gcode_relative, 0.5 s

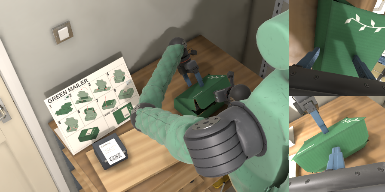R 578 -181 152, 74 -5 -68, -12 -99 -6, 0. L 715 -152 106, -59 -12 -80, -79 -16 60, 89. Base. Camera -336 614 1515, 60 -28 -75, -49 -87 -7

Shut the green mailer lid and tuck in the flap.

T1 G91 G1 X18.2 Y5.4 Z-14.3
T2 G91 G1 X0.1 Y-0.4 Z-0.8 A0.1 B-0.7 C0.0 S89.3
